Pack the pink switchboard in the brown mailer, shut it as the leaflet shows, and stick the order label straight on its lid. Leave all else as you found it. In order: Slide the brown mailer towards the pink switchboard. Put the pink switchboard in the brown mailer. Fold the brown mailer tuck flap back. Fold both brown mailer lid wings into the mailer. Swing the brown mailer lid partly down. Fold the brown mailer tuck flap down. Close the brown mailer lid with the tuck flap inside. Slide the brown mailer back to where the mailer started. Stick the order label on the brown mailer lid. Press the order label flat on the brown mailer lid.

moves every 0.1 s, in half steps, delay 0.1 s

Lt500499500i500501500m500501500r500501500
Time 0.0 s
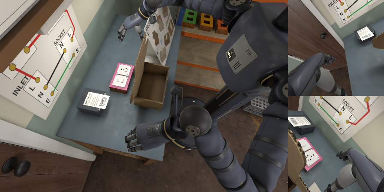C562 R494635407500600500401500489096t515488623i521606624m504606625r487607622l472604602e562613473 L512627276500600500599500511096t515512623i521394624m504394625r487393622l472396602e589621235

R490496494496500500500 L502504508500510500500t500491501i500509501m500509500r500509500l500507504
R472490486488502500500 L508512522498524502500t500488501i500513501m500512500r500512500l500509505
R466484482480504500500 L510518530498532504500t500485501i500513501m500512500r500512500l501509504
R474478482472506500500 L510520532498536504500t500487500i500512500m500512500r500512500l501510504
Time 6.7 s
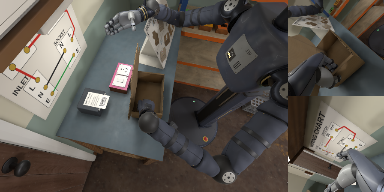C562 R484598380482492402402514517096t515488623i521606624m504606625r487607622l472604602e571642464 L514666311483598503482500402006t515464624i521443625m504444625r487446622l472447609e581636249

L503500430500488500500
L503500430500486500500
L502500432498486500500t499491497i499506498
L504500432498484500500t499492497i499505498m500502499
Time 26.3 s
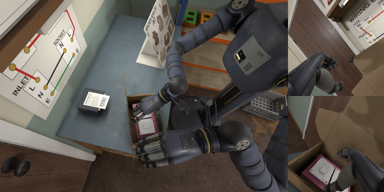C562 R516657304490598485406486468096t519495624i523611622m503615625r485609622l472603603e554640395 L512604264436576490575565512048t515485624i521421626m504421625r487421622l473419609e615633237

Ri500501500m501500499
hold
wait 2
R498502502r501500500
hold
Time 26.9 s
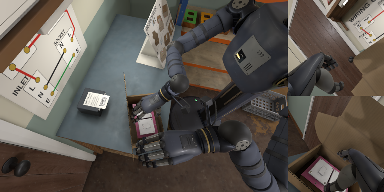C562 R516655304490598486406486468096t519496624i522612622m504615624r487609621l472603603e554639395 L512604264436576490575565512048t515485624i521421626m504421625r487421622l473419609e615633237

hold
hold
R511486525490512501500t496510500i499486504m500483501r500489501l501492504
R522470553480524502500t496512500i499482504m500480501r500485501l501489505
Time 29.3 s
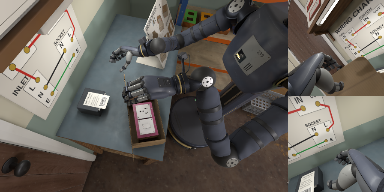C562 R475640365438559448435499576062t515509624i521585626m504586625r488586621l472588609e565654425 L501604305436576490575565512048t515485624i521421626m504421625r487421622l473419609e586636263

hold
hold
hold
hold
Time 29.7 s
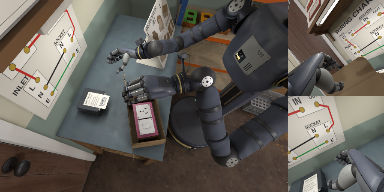C562 R474639364436557449437500578062t515509624i521585626m504586625r488586621l472588609e564654422 L501604306436576490575565512048t515485624i521421626m504421625r487421622l473419609e586636263

L498500498
R500500500 L500500498
hold
R500500498 L500500498
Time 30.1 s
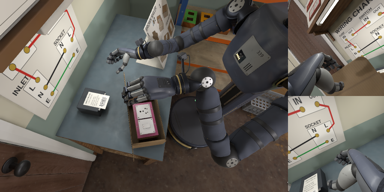C562 R474639364436558449437500578062t515509624i521585626m504586625r488586621l472588609e564654422 L501604305436576490575565512048t515485624i521421626m504421625r487421622l473419609e586636263

hold
hold
L488518499500500498500
L476536497
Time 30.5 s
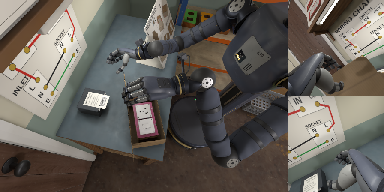C562 R474639363436558449437500578062t515509624i521585626m504586625r488586621l472588609e564654422 L500604305436576490575565512048t515485624i521421626m504421625r487421622l473419609e586636263

L472544497e512512497
L472544499
L476542497499500506500
L482536498499502512500
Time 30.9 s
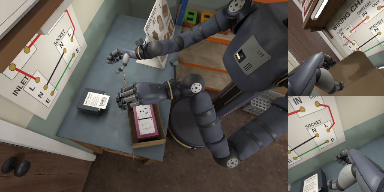C562 R474639363436558449437500578062t515509624i521585626m504586625r488586621l472588609e564654422 L495613304437577490576564512048t515485624i521421626m504421625r487421622l473419609e588638263

L496522500495500524500
L508508501494500534500
L514502502496500536500
L514502502496500536500
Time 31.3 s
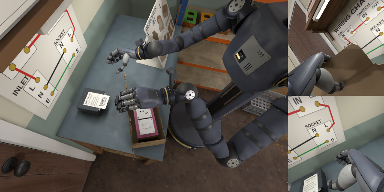C562 R474639363436558449437500578062t515509624i521585626m504586625r488586621l472588609e564654422 L493617304425565488565576510049t515485624i521421626m504421625r487421622l473419609e595645263

L512504501494500538500t500499500
L510506501493500540500t500498500l500501501e543540513
R500500500 L510506499496498538500e540540519
L510508499496498538500t500497500e539542529
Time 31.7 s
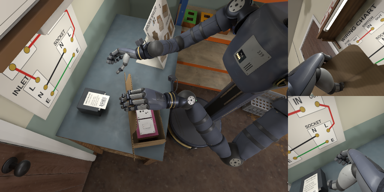C562 R474639363436558449437500578062t515509624i521585626m504586625r488586621l472588609e564654422 L495617304410542486542591506050t515487624i521421626m504421625r487421622l472418609e604654264

L508510499495498540500t500496500
L508514501496500538500l500504500
L512520501496500532500t501497500i500501500r500502500l500502500
L516528502499500526500t501494500i499504500m500501500r500506500
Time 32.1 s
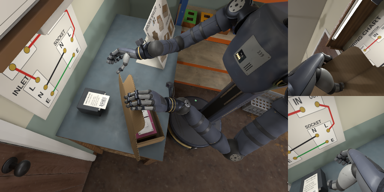C562 R474639364436557448437500578062t515509624i521585626m504586625r488586621l472588609e564654422 L498617305403516484516599501050t514487625i521421626m504421625r487421622l473416609e612662270

L522538503500500516500t501492499i499505499m500502500l499503501
L524548501t500496500i500504500
L520552498504500500500t500503500i500498500m500499500r500495500l499505501
L514552498504500496500l499505501
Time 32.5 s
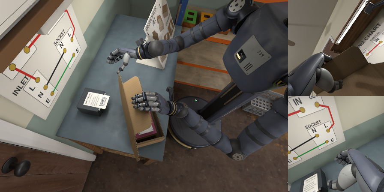C562 R474639364436557448437500578062t515509624i521585626m504586625r488586621l472588609e564654422 L503623306401505484505600499040t515480624i521425625m504423625r487427622l473415609e617664270

L509550495506500487500t500504500i500496500l499505501
L503542494507500475500i500499500l499505501
L494534495508498465500m500502500
L487526494508498465500i500504500m500504500r500503499l500499500
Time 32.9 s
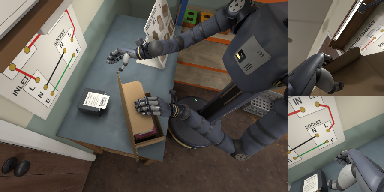C562 R474639364436557449437500578062t515509624i521585626m504586625r488586621l472588609e564654422 L506633306402515485515599501051t515484624i521418626m504418625r487419622l472421610e623667271

L488518497505500478500i500505500m500505500
Li500505500m500507499r500503499
L496508498502500496500i500505500m500509499
Lm501510498
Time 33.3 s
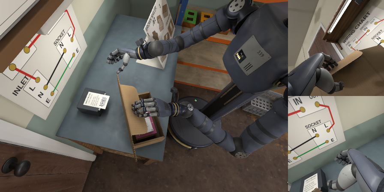C562 R474639363436557449437500578062t515509624i521585626m504586625r488586621l472588609e564654422 L505636306406530485530595504051t515485624i521420626m504416626r487421621l472420610e623668273

Li500504499m501511498
L502504498t500505500i500498499m501505498r500494501l500494500
L527490497509498495500t500507500i500495500m500502499r500492501l500492500
L553476496517496494500i500493500m500501499
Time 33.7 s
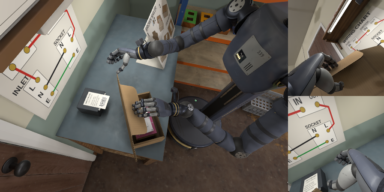C562 R474639363436557449437500578062t515509624i521585626m504586625r488586621l472588609e564654422 L505636306406530485530595505050t515486624i521422625m505419625r487421621l472418610e623668273

L569466496521496492500i500495500m499501500e535506494
L570464490523496493500i500498500m499500500e531504492
L554472468527494491500e529502489
L537484444531492492500m500499500e526498485
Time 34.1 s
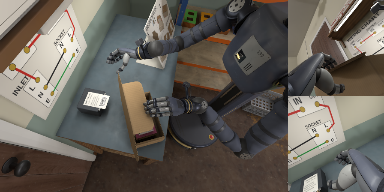C562 R474639363436557448437500578062t515509624i521585626m504586625r488586621l472588609e564654422 L518630305408537488534592519060t515491624i521415625m504418625r487414622l472412610e630669272

L524492430535492490500m500499500e523492478
L517496423535492490500m500499500e519490474
L515498421535492490500e517488472
L513500421535492490500e516486470
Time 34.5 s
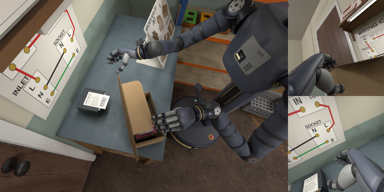C562 R474639363436557448437500578062t515509624i521585626m504586625r488586621l472588609e564654422 L525628291411546494539581543061t515492624i521415625m504415625r487414622l472412610e636668267

L505500420533492490500m500499500e510484469
L493502419533492490500e502482468
L480508413535492490500e492480469
L466512410535492490500e483478470
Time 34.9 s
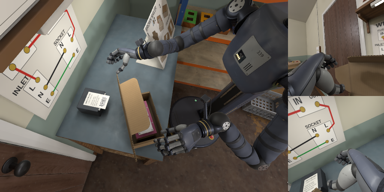C562 R474639363436557449437500578062t515509624i521585626m504586625r488586621l472588609e564654422 L526629274415553502542564565061t515492624i521415625m504415625r487414622l472412610e638664260

L456514406533492490500e475476473
L450516406533492492500e467476474
L449518405533492492500e463476476
L448518411533492490500e456474479
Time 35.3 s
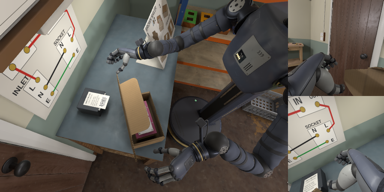C562 R474639363436558449437500578062t515509624i521585626m504586625r488586621l472588609e564654422 L517632254419557512542541581062t515492624i521415625m504415625r487414622l472412610e633659254

L442518431533492490500e443476491
L433520454533492490500e431480506
L423522483533492490500e417482521
L421522507531492490500
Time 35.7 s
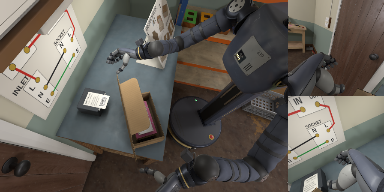C562 R474639363436558449437500578062t515509624i521585626m504586625r488586621l472588609e564654422 L504636239422558523539516591062t515492624i521415625m504415625r487414622l472412610e621654251

L448514514519496494500
L481504508506498499500
hold
hold
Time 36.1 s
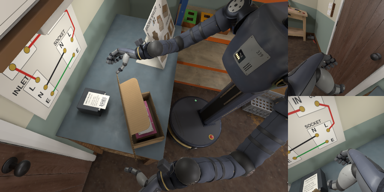C562 R473639364436558449437500578062t515509624i521585626m504586625r488586621l472588609e564654422 L493639240424558530536499593062t515492624i521415625m504415625r487414622l472412610e610652256

hold
hold
L500500504
L500500504
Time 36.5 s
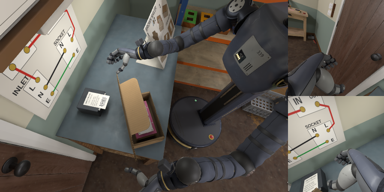C562 R474639363436558449437500578062t515509624i521585626m504586625r488586621l472588609e564654422 L493639240424558530536500593062t515492624i521415625m504415625r487414622l472412610e610652256

hold
hold
hold
R485500490500494502500 L509500505500494500500
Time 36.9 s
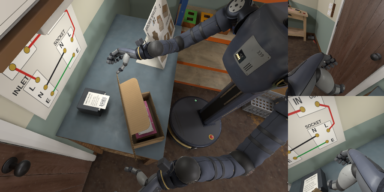C562 R474639363436558449437500578062t515509624i521585626m504586625r488586621l472588609e564654422 L493639240424558529536500593062t515492624i521415625m504415625r487414622l472412610e609652256

R472498481498488502500 L517500508500488502500
R466498478498486502500 L519500508500486504500
R472498479500488502500 L519500510500488504500
R497500477 L520498520
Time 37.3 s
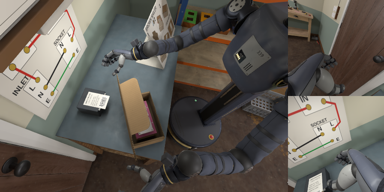C562 R468639359440556443431500572062t515509624i521585626m504586625r488586621l472588609e562652421 L496639242421556523528501596062t515492624i521415625m504415625r487414622l472412610e611654258

R525498479500498502500 L521500531500498500500
R540498486 L529500529
R545500497e515512512 L535500526
R547502495t501495500 L535502528t500505500
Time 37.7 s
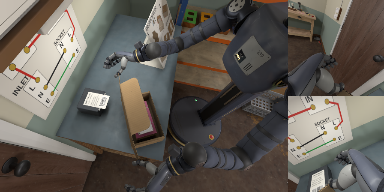C562 R473639356441556442430499571057t514513624i521585626m504586625r488586621l472588609e563653420 L502639247420556521526501597057t514487624i521415625m504415625r487414622l472412610e614658261

R546502489t502493500 L533502532t501507500e524512503
R544502483500500498500t502492500 L528502535t502508500e520512504
R541502477502498496500t502492500 L524504537t502508499
R533502472504492496500t502493500 L516504538498506500500t502507499
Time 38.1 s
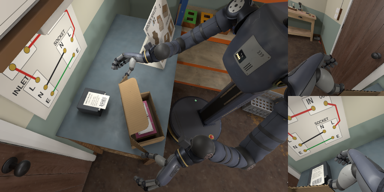C562 R483639355441556442429499571060t514510625i521585626m504586625r488586621l472588609e567656421 L509639253420556521526501596060t515490625i521415625m504415625r487414622l472412610e619660261

R526504467504486496500t502494499 L507504541498514500500
R518502466504478496500 L500504538500522500500
R510502469506472497500 L494502532500528498500t500502500
R501498474508468497500t501499500e481480522 L489500523500534498500
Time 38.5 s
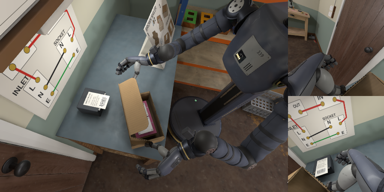C562 R488639348451560437421499561065t515506624i521585626m504586625r488586621l472588609e567656420 L511640261423556531538501592064t516495624i521415625m504415625r487414622l472412610e622662262

R499498478509466495500 L488498519498536500500t500501501
R499496478509464495500t501500500 L488498517498536502500t500500501
R499496478508464497500 L488498519500536500500
R497496475506464497500 L488498519500536500500e498468462
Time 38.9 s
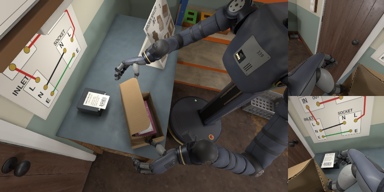C562 R488639342470566431408498538063t515507624i521585626m504586625r488586621l472588609e563652424 L509640266434557550561502579062t515492625i521415625m504415625r487414622l472412610e623658255

R497498473506464499500t501498501 L486498520500536500500
R499498474506464499500 L485500522500536500500t501502500
R499498474506464499500t502499501 L485498522500538500500
R497498471506464501500 L485498522500538500500
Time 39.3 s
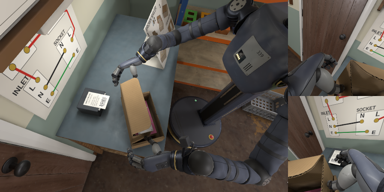C562 R489639337491570429401498511063t515508625i521585626m504586625r488586621l472588609e558647427 L506640272451557566581502559062t514492625i521415625m504415625r487414622l472412610e622651248

R497498471508464501500t502499500 L483500524500536500500
R499498472508464501500 L483500524500534500500
R499498472506466501500 L485500522500532500500
R498498484502480500500 L490498515500522500500
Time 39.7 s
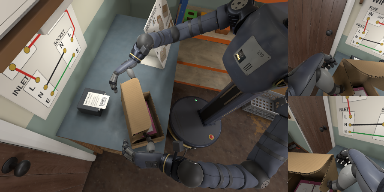C562 R489639330509574433401498483063t515507625i521585626m504586625r488586621l472588609e553641426 L503639277470557576594502535063t514493625i521415625m504415625r487414622l472412610e615646246

Lt502500499
Rt502500500
R502500500 Lt502499499
Rt502501500 Lt502499500
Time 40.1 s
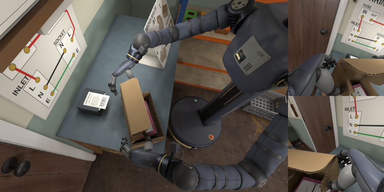C562 R489639329513574434403498478063t515507625i521585626m504586625r488586621l472588609e552639424 L502639278476558578596502528063t514493624i521415625m504415625r487414622l472412610e612644247

Rt502501499
Lt502499501
L502498500
Rt501501500
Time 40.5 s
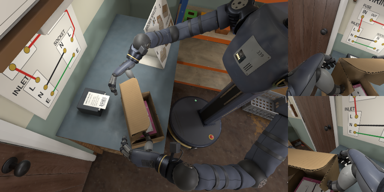C562 R489639329513574434403498478063t516508624i521585626m504586625r488586621l472588609e552639424 L502639278476557578596502529062t515492624i521415625m504415625r487414622l472412610e612644247

hold
hold
R512504499499496512500t500506501i500495500m500495500r500495500l500495500 L511504505496502514500t500495500i500505500m500505500r500505500l500502500
R526510501495492526500 L525508511493504525500
R532514506492494531500i500496500m500495500r500495500l500496500 L531514514490504531500t500495500i500505500m500505500r500505500l500502499
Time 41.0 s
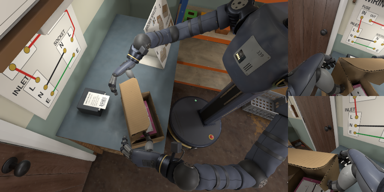C562 R490639329511574434403494477060t515510624i521584626m504585625r488585621l472586609e553640425 L503639278474557578596506528060t515491624i521416625m504416625r487415622l473413610e613646247

R529514507490498533500t500508500i500497500m500498500 L529514511490502533500t500496500m500501500r500505500l500507499
R527516507490500533500t501515498i500493499m500497499r500495500l500496500 L525516509492500533500t501487499i500507500m500502500l500507500
R526518505490500533500t502520497i500490499m500496499 L525518509492500533500t502479497i499511499m500504499
R526518505490500533500t502511498i500493499m500498499 L525520509492502533500t502482497
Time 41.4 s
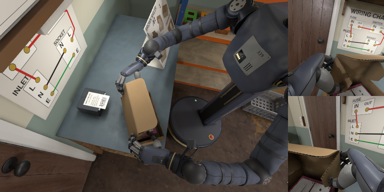C562 R495642330495571429408469475047t514519624i521580625m504580625r488579621l472581609e561648432 L509642280461555574592531525050t515485624i521419625m504420625r487422622l473420609e624653249

R525520507492500533500t501505499i499492499m500495500r500494500l500494500 L523520507492502533500t501490498i500510499m500506500r500504500l500504500
R523522507492500533500t500499500r500493500l500493500 L521522506492500533500t500498500m500505500r500508500l500507500
R522524505490500531500t500497501i500495500 L519522506492500531500t500502501i500506500l500507500
R514516502494500519500t500497501i500498500m500499500 L511516505496500520500t500503501m500502500r500506500l500506500
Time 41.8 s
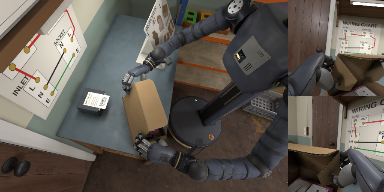C562 R500645332478563425419446478033t515527623i521575625m504575625r488572621l472574609e572657436 L514645281449548571581554522029t515471622i521426625m504426625r487427622l473425609e633660255

R504508500t501496501 Lt500503501i500503500
Ri500499500m500501500 L498504502500500500500t501503501i500502500m500501501r500503500
Rt501497500 Lt501503501l500501500
hold
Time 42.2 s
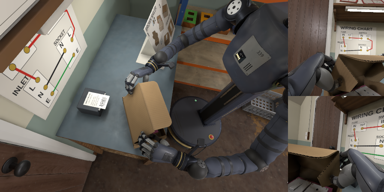C562 R502647332473558423424438479036t514523624i521575625m504575625r488570621l472572609e577660436 L515647282444545570576562521031t515474624i521428626m504428625r487433622l473431609e635663259

Rt501498500i500499500 Lt500502500
hold
Ri500499500 Lt500502500i500501500
Rt501499501
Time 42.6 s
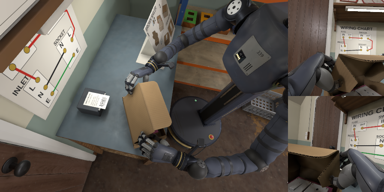C562 R502647332473559423424438479039t514521624i521575625m504575625r488570621l472572609e577660436 L515647282444545570576562521033t514476624i521428626m504428625r487433622l473431609e635663259

Ri500499500
L500502500
Rt501499500 L504500482t501502501i500499500m500498500r500498500l499498500
L509498459t501508501i500494500m500493500r500491500l500492501
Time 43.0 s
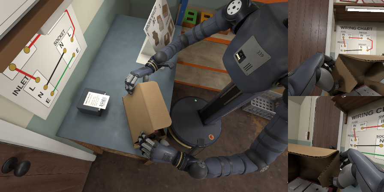C562 R502647332473559423424438479040t514520624i521575625m504575625r488570621l472572609e577660436 L515647282444545570576562521034t514478624i521427626m504428625r487433622l473431609e635663259

L520482448497498494500t501511500i500490500m500489500r500488500l500483500
Ri500499500 L531460455491494487500t500511500i500490500m500490500r500485500l501487500
L539440476486492480500r500489499l500492499
L543428497483490476500m500497500l500497499
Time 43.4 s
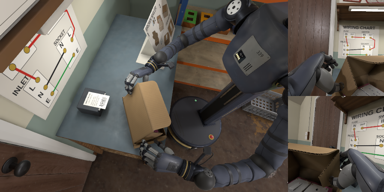C562 R501647332473559423424438479041t514520624i521576625m504576625r488570621l472572609e576660436 L519643272446550567579558520055t515488625i521418626m504418625r487421622l473416610e639658252

L543422507481490474500
L543422511483490474500
L539428515483490472500l500499500
L530434522483490472500
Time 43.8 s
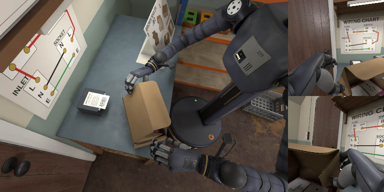C562 R501647332473558423424438479042t514520624i521577626m504576625r488570621l472572609e576660436 L529628273452568555587545519061t515492625i521415626m504415625r487414621l473413609e643642236

L510452539483490474500e429460484
L487474559483490476500
L470492571484490478500
L461502572488492481500
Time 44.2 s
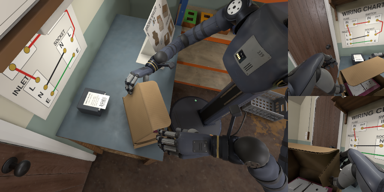C562 R502647332473559423424438479042t514520624i521577626m504576625r488570621l472572609e577660436 L532618280463583542593530522061t515492625i521415626m504415625r487414621l473412609e629633232

L459508572490494483500
L461510572488494484500
L461510574488494484500
L461510574490494485500
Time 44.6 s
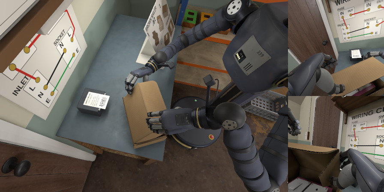C562 R502647332473559423424438479042t514519624i521577626m504576625r488570621l472572609e577660436 L523620296473591532595519525061t515492625i521415626m504415625r487414621l473412609e605631241

L472508551491496489500
L490502521
hold
hold
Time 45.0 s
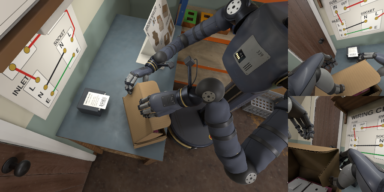C562 R501647332473558423424438479042t514519624i521577626m504576625r488570621l472572609e577660436 L518622307480595526595513527061t515492625i521415626m504415625r487414621l473412609e592629250

hold
hold
L494516497
L489534495
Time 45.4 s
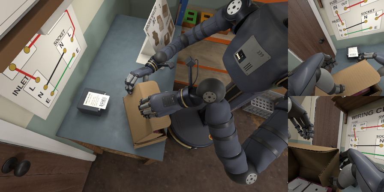C562 R501647332473559423424438479042t514519624i521577626m504576625r488570621l472572609e577660436 L518622306480594526595513527061t515492625i521415626m504415625r487414621l473412609e592629250

L491542495
L496542496500500502500
L494540497500500498500t500499500
L488540497503500492500
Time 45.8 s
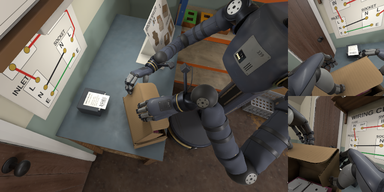C562 R502647332473559423424438479043t514519624i521577626m504576625r488570621l472572609e577660436 L516630305479594526595513527062t515492625i521415626m504415625r487414621l473412609e595633250

L482540496506500485500
L481536494506500479500
L486522496504500484500t499499500
Lt499498499
